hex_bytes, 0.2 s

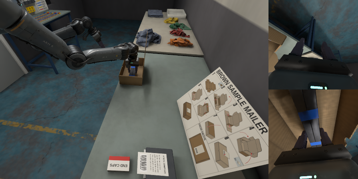R -10 580 828, 2 98 21, -99 0 12, 46. L -278 477 1053, 32 93 19, -51 0 86, 60. Base. Camera 1394, 0 69 73, 100 0 0

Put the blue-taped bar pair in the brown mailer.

80880A82980780A7FE52F8008008008008008005D3800800800
